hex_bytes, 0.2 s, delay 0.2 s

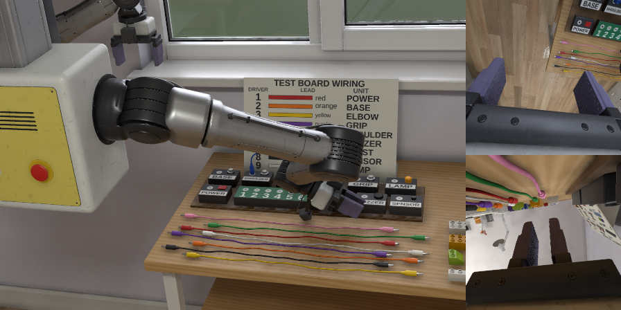R 213 911 1477, 85 48 -24, 27 0 96, 19. L -291 575 1723, 0 100 0, 96 0 -27, 94. Base. Camera 974, -4 45 89, 100 9 0

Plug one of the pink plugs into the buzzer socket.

8067FF805800800800CCC800800800800800800000800800800
